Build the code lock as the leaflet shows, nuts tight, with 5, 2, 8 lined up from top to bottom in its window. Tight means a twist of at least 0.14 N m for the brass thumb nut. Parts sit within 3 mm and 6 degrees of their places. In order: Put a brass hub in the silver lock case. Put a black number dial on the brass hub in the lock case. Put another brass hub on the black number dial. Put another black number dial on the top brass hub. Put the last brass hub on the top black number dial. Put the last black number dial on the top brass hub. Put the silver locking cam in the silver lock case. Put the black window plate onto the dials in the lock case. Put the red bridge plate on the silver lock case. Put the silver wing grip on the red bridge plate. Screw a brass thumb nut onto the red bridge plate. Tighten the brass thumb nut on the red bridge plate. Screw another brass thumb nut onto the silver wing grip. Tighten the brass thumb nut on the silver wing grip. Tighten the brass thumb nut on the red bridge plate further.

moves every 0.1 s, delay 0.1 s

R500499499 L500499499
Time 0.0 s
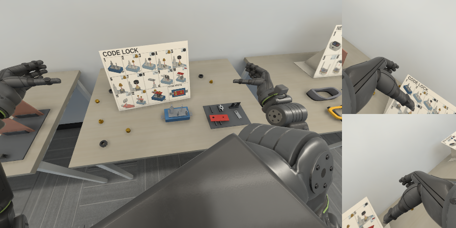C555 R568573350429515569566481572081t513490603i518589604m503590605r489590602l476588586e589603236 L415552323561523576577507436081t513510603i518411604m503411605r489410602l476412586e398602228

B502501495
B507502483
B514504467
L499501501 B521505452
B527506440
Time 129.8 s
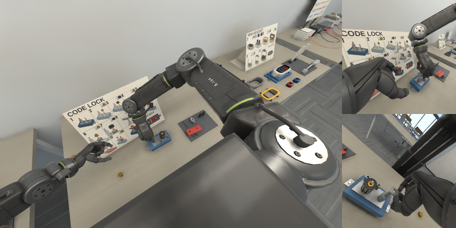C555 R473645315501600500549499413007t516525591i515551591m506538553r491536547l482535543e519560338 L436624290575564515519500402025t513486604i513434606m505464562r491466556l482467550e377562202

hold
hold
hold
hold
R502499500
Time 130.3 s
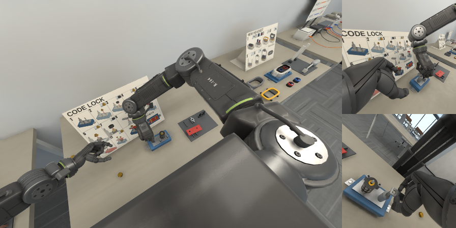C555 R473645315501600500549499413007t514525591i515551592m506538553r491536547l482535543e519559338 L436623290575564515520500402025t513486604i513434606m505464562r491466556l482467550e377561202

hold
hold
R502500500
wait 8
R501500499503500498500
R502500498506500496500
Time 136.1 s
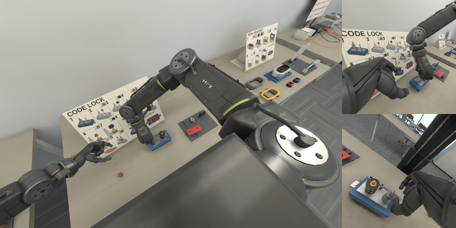C555 R474645315509599511550506413014t514521591i514558592m506537562r491534556l482533550e515556337 L436624290575564515520500402025t513486604i513434606m505464562r491466556l482467550e377561202

R501484499
hold
hold
hold
hold
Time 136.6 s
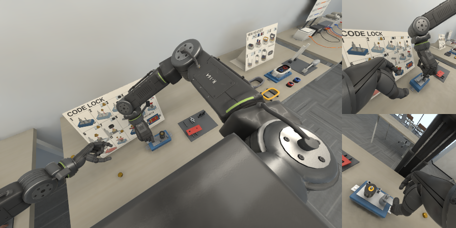C555 R474640315509599511550505413014t514521591i514558592m506537562r491534556l482533550e515553338 L436624290575564515520500402025t513486604i513434606m505464562r491466556l482467550e377561203

B496500500
B484500500
B468500500
R504497496501500500500 B455499500
B447499500
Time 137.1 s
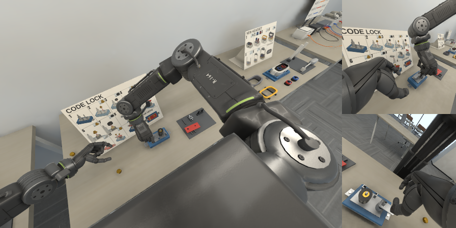C555 R475640314509599511550505413014t514521591i514558592m506537562r491534556l482533550e517553336 L437624289575564515519500402025t513486604i513434606m505464562r491466556l482467550e379561200

B446499500
B452499500
B464499500
B480500500
hold
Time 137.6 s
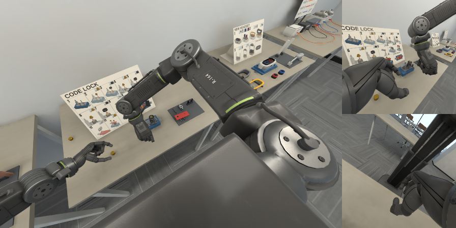C554 R473640317509599512550506413014t514521591i514558592m506537562r491534556l482533550e513554340 L436623291575564515520500402025t513486604i513434606m505464562r491466556l482467550e376562205

hold
hold
hold
hold
hold
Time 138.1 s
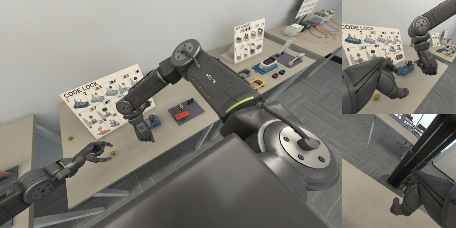C555 R474640315509599512550505413014t514521591i514558592m506537562r491534556l482533550e515553337 L436624290575564515519500402025t513486604i513434606m505464562r491466556l482467550e377561202

hold
hold
hold
hold
hold
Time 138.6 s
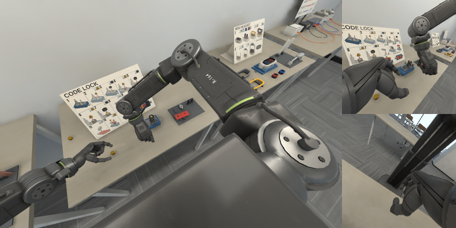C555 R474640315509599512550505413014t514521591i514558592m506537562r491534556l482533550e515553337 L436624290575564515519500402025t513486604i513434606m505464562r491466556l482467550e377561202

R502500499 L502500499
R501505500e499507500 L502505500e500506502
R501514500e499515500 L502513500e500514502
R501523500e499524499 L502523500e500523502
R501530499e499530499 L502530500e500528503
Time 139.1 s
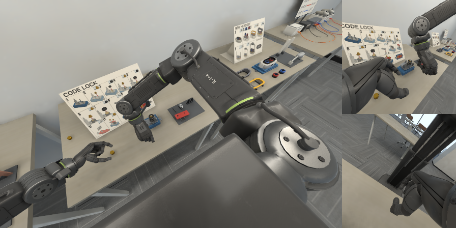C555 R474640315509599512550505413014t514521591i514558592m506537562r491534556l482533550e515554338 L436624290575564515520500402025t513486604i513434606m505464562r491466556l482467550e377562203

R501531499e499531499 L502531500e500529503
R501528499e499529500 L502528499e500527503
R502526500e499527500 L502526499e500526502
R502522500e500524500 L502522499e500524501
R502515500e501518501 L502515500e500520500
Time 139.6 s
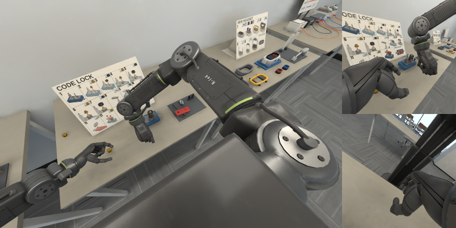C555 R474642315509599512550505413014t514521591i514558592m506537562r491534556l482533550e515555338 L436625290575564515520500402025t513486604i513434606m505464562r491466556l482467550e377562203

hold
R501502499
hold
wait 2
Rt500497504i499505506
Rt500488511i498515512
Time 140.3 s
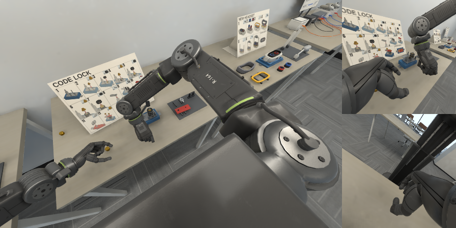C555 R474640315509599512550505413014t514521591i514558592m506537562r491534556l482533550e515554338 L436624290575564515520500402025t513486604i513434606m505464562r491466556l482467550e377562203

Rt502476513i499525512
Rt500474508i500522506
Rt499481502i501515500
Rt498491499
Rt498496499
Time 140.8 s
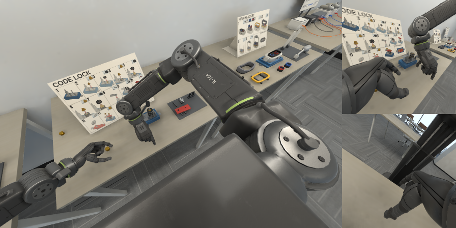C555 R474640315509599512550505413057t514492604i513587604m506537562r491534556l482533550e515554338 L436624290575564515520500402025t513486604i513434606m505464562r491466556l482467550e377562203

hold
R502500501t500507501i500493501
R507499507500504502500t500509501i500487501
R514498515501509505500t500509501i500492501
R525497528502516509500t500506500i500494500
R535496539502521512500t500505500i500496500e563490514 Le499500502
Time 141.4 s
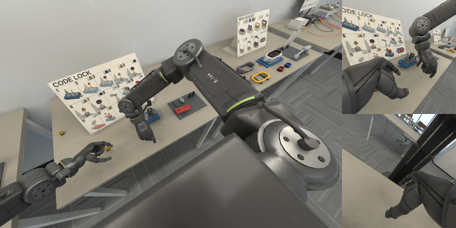C555 R476640318507599512545507411046t513499604i513578605m506537562r491534556l482533550e522553340 L436624290575564515520500402025t513486604i513434606m505464562r491466556l482467550e377562203

R542495548503526515500t500505501i500494501
R545495552503528516500t500515500i500485500m500500498r500500498l501500499e587499505 Le500500503
R547495554503530517500t500502500i499500500m500500501r501500500l501500500
R548495554503530517500i500503499
R548495555504530517500r500500501l500500501
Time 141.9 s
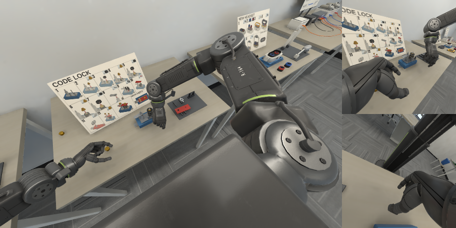C555 R492638338491598515506516402031t513509605i512569606m506537562r492533555l482533549e556552342 L436624290575564515520500402025t513486604i513434606m505464562r491466556l482467550e377561203

R547495554504530516500t500497500
R547495554504530516500i500501500e559506478
R547495554504531516500e550505477
R547495554504530517500e543505477
R547495554504530517500e535505479
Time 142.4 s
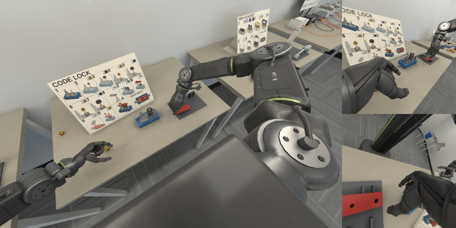C555 R510636361477594527461517409038t513505605i513574605m506537563r492533556l482533550e580554333 L436624290575564515520500402025t513486604i513434606m505464562r491466556l482467550e377561203

R546495554504530517500
R546495553504530517500
R543495550504529516500
R539496546504527514500
R531496536503521511500e508514492 Le501500501
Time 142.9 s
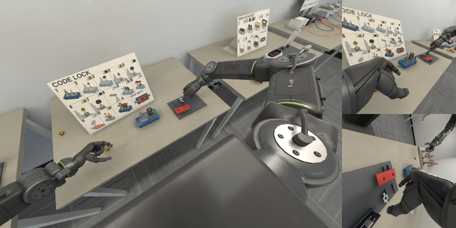C555 R528634383470586542425506434038t513505605i513574605m506537563r492533556l482533550e589557326 L436623290575564515520500402025t513486604i513434606m505464562r491466556l482467550e376561203

R522497526502515508500e504513493
R512498514501509505500e502511495
hold
hold
hold
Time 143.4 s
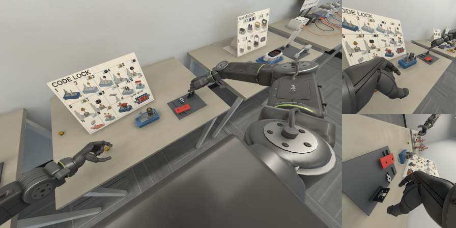C555 R535633392471582549414500448038t513505605i513574605m506537563r492533556l482533550e591561324 L436623290575564515520500402025t513486604i513434606m505464562r491466556l482467550e376561203

R500500499501500500500
hold
R500499499
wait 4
R499499498
R498499498
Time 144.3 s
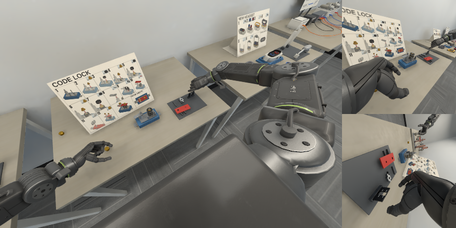C555 R535633392471582549414500448038t513505605i513574605m506537563r492533556l482533550e591561324 L436623290575564515520500402025t513486604i513434606m505464562r491466556l482467550e376561203

hold
hold
hold
hold
R499507500e495509501
R498514502e492515503
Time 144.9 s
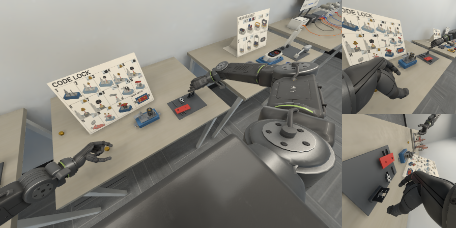C555 R535633392471582549414500448038t513505605i513574605m506537563r492533556l482533550e591561324 L436623290575564515520500402025t513486604i513434606m505464562r491466556l482467550e376561203

R498520503500499500500e489519504
R498521502e489519504
R499519501e491517502
R499515499
R500510499
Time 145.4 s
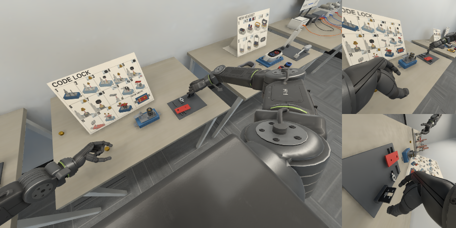C555 R534641393470582549415500447038t513505605i513574605m506537563r492533556l482533550e587568325 L436623290575564515520500402025t513486604i513434606m505464562r491466556l482467550e376561203

hold
hold
hold
hold
Rt500504500i500494500
hold
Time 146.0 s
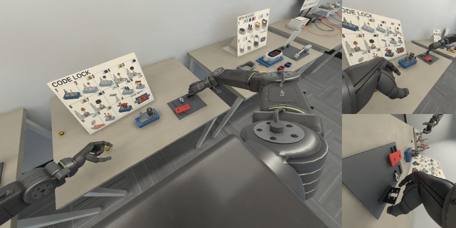C555 R534643393470582549415500448037t513505605i513573605m506537563r492533556l482533550e587569326 L436623290575564515520500402025t513486604i513434606m505464562r491466556l482467550e376561203

Ri500494500
Rt500503500i500495500
Rt500503500i500495500
Rt500503500i500495500
Rt500499500i500499500
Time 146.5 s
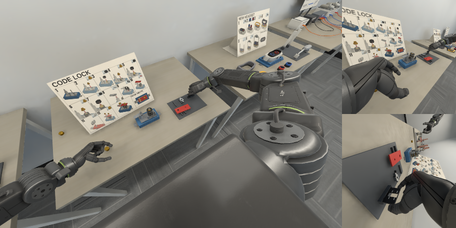C555 R534643393470582549415500448029t513509605i513566605m506537563r492533556l482533550e587569326 L436623290575564515520500402025t513486604i513434606m505464562r491466556l482467550e376561203

Rt500506499i500494499m500500499r500500499l500500499
Rt500512499i501489499m500500497r500500498l500500498
Rt501516498i502485498r500500497
Rm500500497l501500498
Rt501516498i502483497m500500497r500500498l501501498
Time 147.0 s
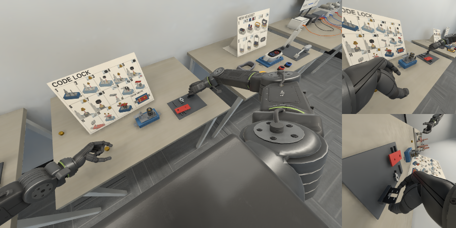C555 R534643393470582549415500448027t513511604i513565605m506537560r492533553l482533548e587569326 L436623290575564515520500402025t513486604i513434606m505464562r491466556l482467550e376561203

Rr500500498
Rm500500497r500500498l500500498
Rr500500498l500500498
hold
R501498499m500500498r500500498l500500498
R501492499
R500484499
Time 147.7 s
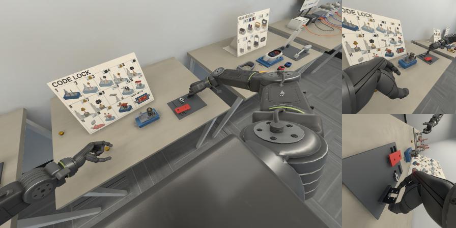C555 R534642393470582549415500448027t513511605i513564605m506537555r492533549l482534544e587568325 L436623290575564515520500402025t513486604i513434606m505464562r491466556l482467550e376561203

R500478499m500501498r500501499l500501499
R500476499
R500482499
hold
R500495499500500501500r500501499
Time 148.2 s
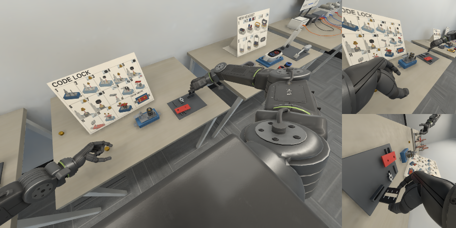C555 R534635393470582549415500448028t513511605i513564606m506538553r492534548l482535543e590565324 L436623290575564515520500402025t513486604i513434606m505464562r491466556l482467550e376561203

R500498499
hold
hold
R493497493
R484495487r499501499
R471491477
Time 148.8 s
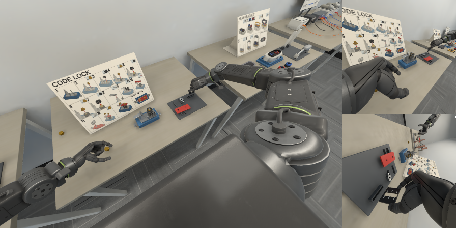C555 R533634392470582549415500448028t513511605i513564606m506538553r492535547l482535543e590564324 L436623290575564515520500402025t513486604i513434606m505464562r491466556l482467550e376561203

R459489468
R450486460
R445485456
R442484454
R440483454500500500500
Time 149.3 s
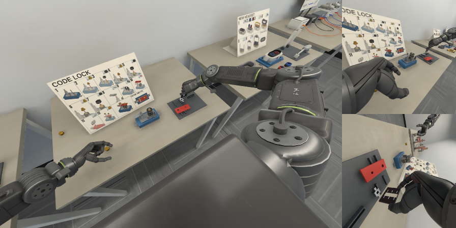C555 R515630379470582549415500448028t513511605i513564606m506538553r491536547l482535543e593562323 L436623290575564515519500402025t513486604i513434606m505464562r491466556l482467550e376561203

R440483453
R440483453
R440483452
R440483453e473500520
R441484454e467503521
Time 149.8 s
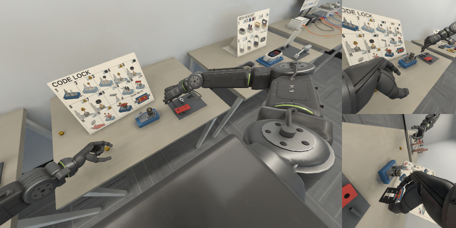C555 R491624361471582549415501448028t513511605i513564606m506538553r491536547l482535543e586561328 L436623290575564515520500402025t513486604i513434606m505464562r491466556l482467550e376561203

R445487457
R458500467
R473512479
R487519491
R495519497
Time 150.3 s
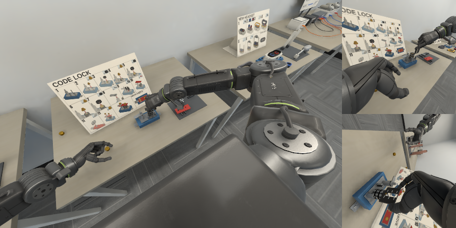C555 R473623347471582549415501448028t513511605i513564606m506538553r491536547l482535543e575566334 L436624290575564515520500402025t513486604i513434606m505464562r491466556l482467550e377561203

R499513499
hold
hold
hold
hold
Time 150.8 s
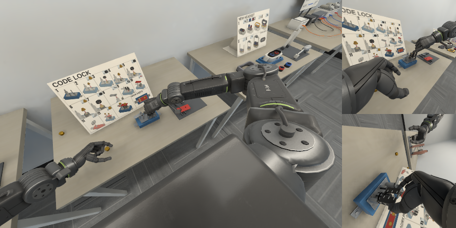C555 R472628347470582549415500448028t513511605i513564606m506538553r491536547l482535543e574568334 L436624290575564515520500402025t513486604i513434606m505464562r491466556l482467550e377561203

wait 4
R501500499
L501500499
hold
hold
hold
R501500500500499500500
R501501500500499499500
hold
R500501500
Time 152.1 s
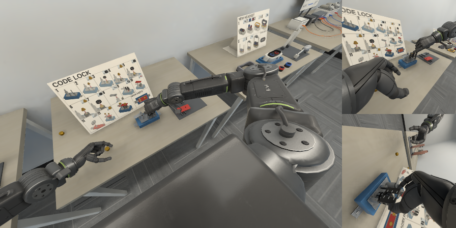C555 R472628347471582549415501447028t513511605i513564606m506538553r491536547l482535543e574568334 L436624290575564515520500402025t513486604i513434606m505464562r491466556l482467550e377561203

hold
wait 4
R500500499
R500501499
R500502499
R501502499
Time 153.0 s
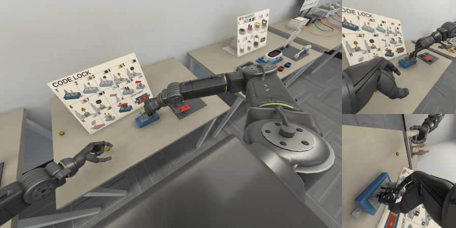C555 R472629347471582549415501447028t513511605i513564605m506538553r491536547l482535543e574568334 L436624290575564515520500402025t513486604i513434606m505464562r491466556l482467550e377561203

R501502499
R501502499
hold
hold
R500502500
hold
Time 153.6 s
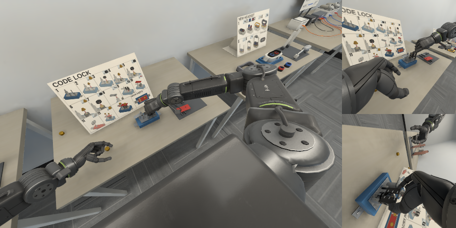C555 R472629347471582549415501447028t512511605i513564605m506538553r491536547l482535543e574568334 L436624290575564515520500402025t513486604i513434606m505464562r491466556l482467550e377561203

hold
R501502499
hold
hold
hold
